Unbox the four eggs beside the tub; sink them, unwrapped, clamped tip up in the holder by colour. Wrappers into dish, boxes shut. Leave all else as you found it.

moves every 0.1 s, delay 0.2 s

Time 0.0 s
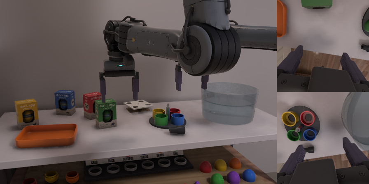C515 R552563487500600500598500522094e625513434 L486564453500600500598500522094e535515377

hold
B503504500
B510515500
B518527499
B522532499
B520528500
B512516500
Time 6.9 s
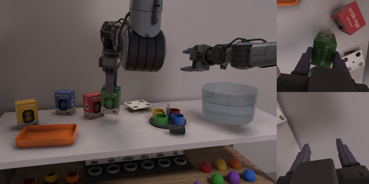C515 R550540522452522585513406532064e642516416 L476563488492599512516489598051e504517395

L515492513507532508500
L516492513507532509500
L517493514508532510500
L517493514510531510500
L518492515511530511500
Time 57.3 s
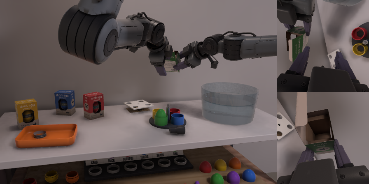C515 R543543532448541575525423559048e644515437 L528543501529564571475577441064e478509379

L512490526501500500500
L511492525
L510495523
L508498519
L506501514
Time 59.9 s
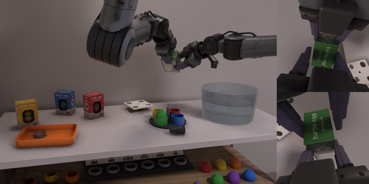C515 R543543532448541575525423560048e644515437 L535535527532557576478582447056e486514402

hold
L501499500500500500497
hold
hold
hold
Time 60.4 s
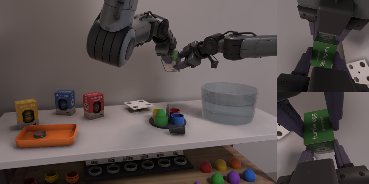C515 R544543532448541575525424560049e644515437 L535535527532557575478582447050e486514402

R499501500500500499516 L500499501
hold
hold
hold
hold
hold
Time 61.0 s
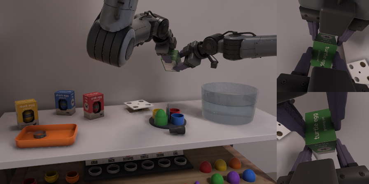C515 R543543532448542575524424560064e644515437 L535535527532557575478582447050e486514403

R503497496
R507494490
R513491482501500500500
R518487475504500500500
R515490477510499497500 L498501498499498497500
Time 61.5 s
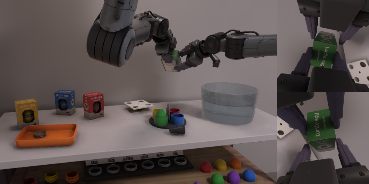C515 R545542529448542575524423559065e645515436 L535535527532557575478582447051e486514403

R505498488519499493500 L494502496498496493500
R498503497521500492500 L489502494497492487500
R497504500516501493500 L483504491495488481500
R499503501510501495500 L481505488493485477500
R499501501504501497500 L480505488492484477500
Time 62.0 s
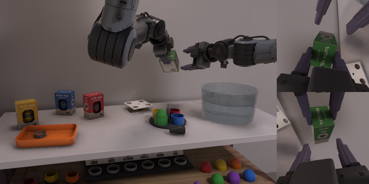C515 R550539522450527582517410540065e651514429 L532536526533556576490582444051e487514399

L479506488490484477500
L479507488489483478500
L480507488487482480500
L480508488486482481500e514502493
L479508489486481482500
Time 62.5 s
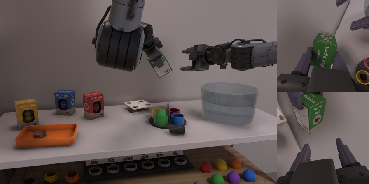C515 R549540522452522585513406532065e649515429 L520539518533555577546562436051e492515389

L480509489485480484500
L480508490484479486500
L479509490484478488500
L479509489485477490500
L480509488484476491500
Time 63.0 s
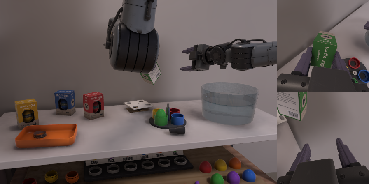C515 R549540522452523585513406532065e649515429 L509544512523567571583525450051e499516387

L480509488484475492500
L480509489485475494500e520502507
L480509488485474495500e516501506
L481509487486474494500e508500505
R500500500 L482508487488474494500e500500504
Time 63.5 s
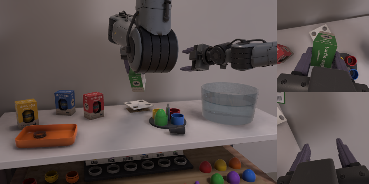C515 R549540522452523585513406532065e649515429 L498549505505583555599501490051e509517390

L482508487489473494500
L484508487490473494500
L485507488491472493500
L485507488492472493500
L486507489493472493500
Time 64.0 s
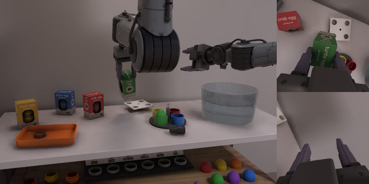C515 R549540522452523585513406532065e649515428 L488554498493593535591492541051e510517392

L486507489494471494500
L487508489495471494500
L487508489495472494500
L488508489496471494500
L488507490496471495500
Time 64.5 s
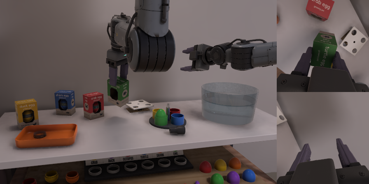C515 R549540522452523585513406532065e649515428 L481558492491598519554489583051e508517394

L488508490496471495500
L488509491496471495500
L489510490495471495500
L490510489494472496500
L491511489492473495500
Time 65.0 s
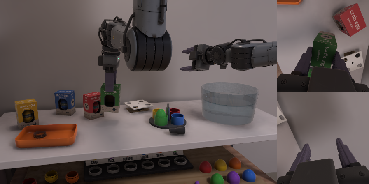C515 R549540522452523585513406532065e649515429 L474563486494600507500493600051e506517397

L493515490492477495500
L495521493494483496500
L498522495496490498500
L500518498
L500510500500500500513
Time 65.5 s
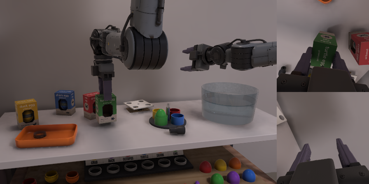C515 R549540522452523585513406532065e649515428 L470571481503600493459507591051e505517402

L500504500500500500500
hold
hold
hold
hold
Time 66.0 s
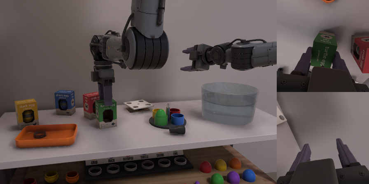C515 R549540522452523585513406532065e649515428 L470575481503600492458508590053e505517403

hold
hold
L499491501
L496483501501500501500
L479481503503499504500
L462483504505498507500
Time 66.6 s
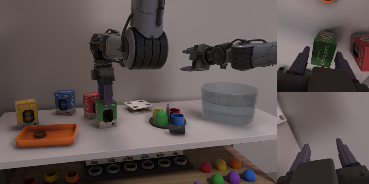C515 R550540522452523585513406532065e649515429 L470573481503600493458508590064e505517403

L449486505505498507500
L445490504503498506500
L444494502500497504500
L443495501499496502500
L443495500498496500500
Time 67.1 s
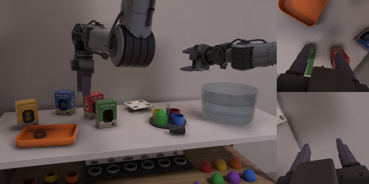C515 R549540522452523585513406532065e649515428 L446565483492600499454497589064e497516405

L445495498498496499500
L445495497498496497500
L446496496497496496500
L449497496498496495500
L453500495499496494500
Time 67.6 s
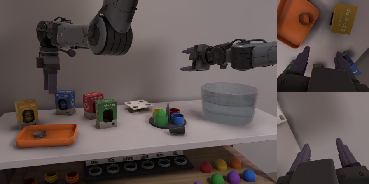C515 R550540522452523585513406532065e649515428 L416563482496600495448502585064e483511418

L465502495500497495500
L477501497500498497500
L491502498
L497501500500500500500
hold
